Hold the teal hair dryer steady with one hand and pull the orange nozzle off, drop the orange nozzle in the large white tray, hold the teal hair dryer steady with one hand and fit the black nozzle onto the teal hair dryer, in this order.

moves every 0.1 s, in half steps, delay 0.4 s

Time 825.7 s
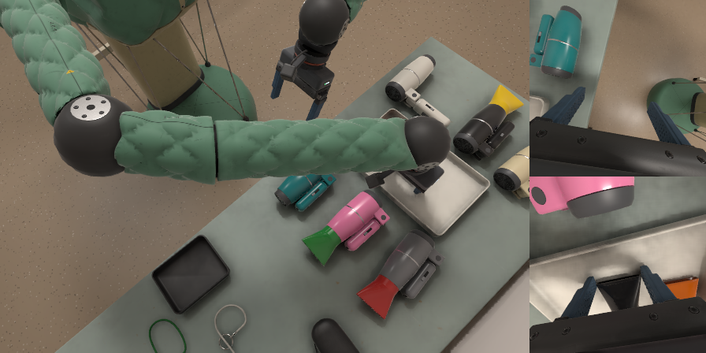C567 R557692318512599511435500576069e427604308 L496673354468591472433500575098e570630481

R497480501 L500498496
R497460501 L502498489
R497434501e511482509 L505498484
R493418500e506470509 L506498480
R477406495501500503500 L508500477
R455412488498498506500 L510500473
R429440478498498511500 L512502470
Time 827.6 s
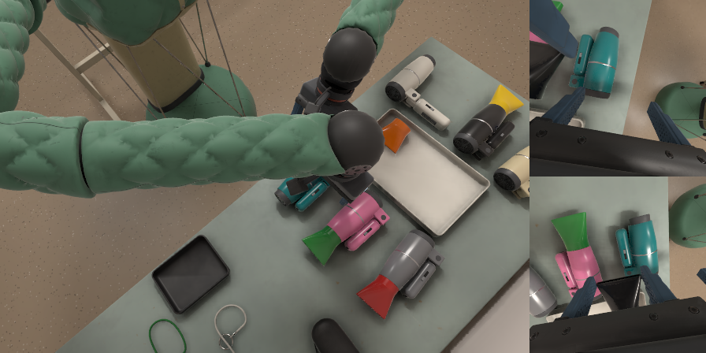C567 R509668304489599507434487574069e389583294 L506675332468591472433500575098e566631465

R403508473497498515500e454508490 L510500480
R427520477498500511500e470516490 L510498485
R456528483498500506500 L508498488
R478522493
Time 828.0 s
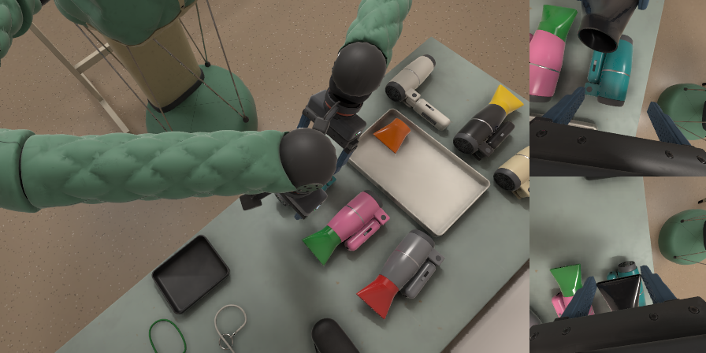C567 R487668298479598505434482573069e373580291 L509676326468591472433500575098e564631461

R493508500
hold
hold
L499496502
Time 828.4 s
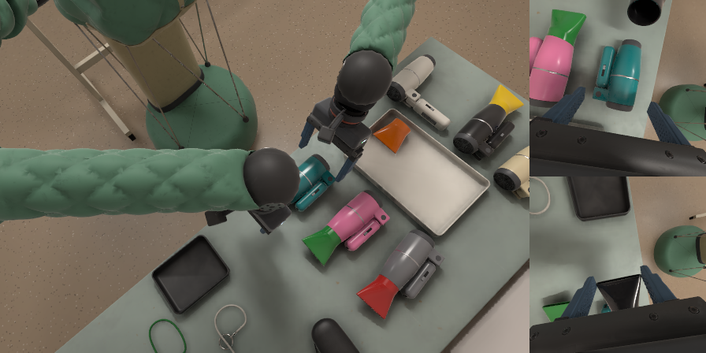C567 R473672293473596504435479573069e366582290 L511676322469591472433500575098e564632459

hold
R502496504 L502496504
R504496505
L501496506
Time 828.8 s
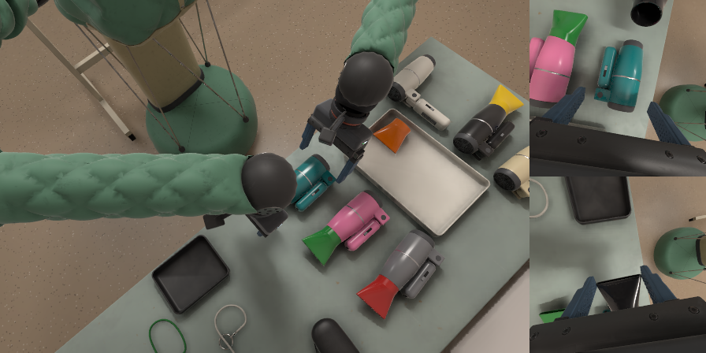C567 R473673293473596504435479573069e366582290 L511676322469591472433500575098e564632459

hold
hold
R499518502 L493518496
R499542502 L486542489e490526479
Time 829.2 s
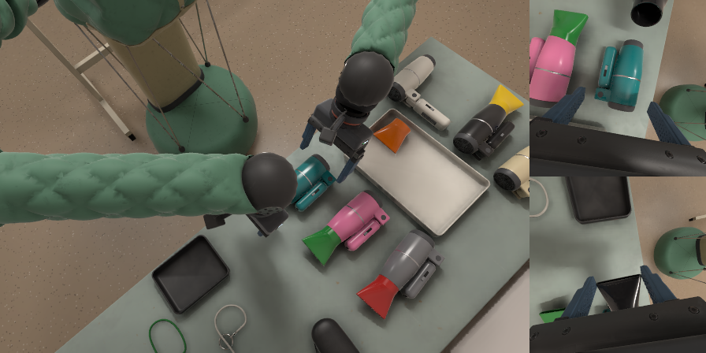C567 R474673293473596504435479573069e367582290 L512676322469591472433500575098e564631459

R500560504 L479560484e485536471
R505558508501498498500 L480558483e486534474
R508542513 L483548486
R510520514 L488530492
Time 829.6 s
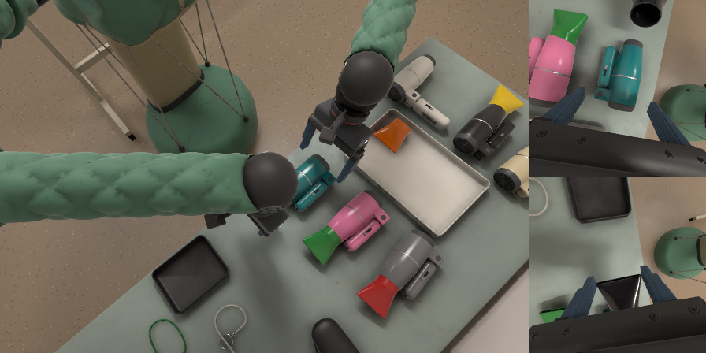C567 R474675293473596504435479573069e367584289 L511678322469591472433500575098e563633458

R508504510 L491512499
hold
R501496503 L501498503
hold
